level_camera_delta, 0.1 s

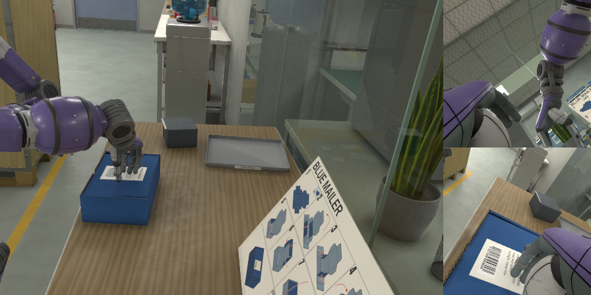R -221 530 934, -8 100 1, 15 0 99, 31, tips 15 24 124, 21 69 125, 4 70 125, -12 70 121. L -389 475 976, 93 36 -1, -36 92 13, 59, tips 14 -10 124, 21 -84 125, 4 -84 125, -12 -85 121. Base. Camera 636, 3 42 91, 100 -8 0

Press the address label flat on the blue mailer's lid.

R469500499500500500499t500500500i500500500m500500500 L500500500500500500499t500500500i500500500m500500500r500500500 B500500500
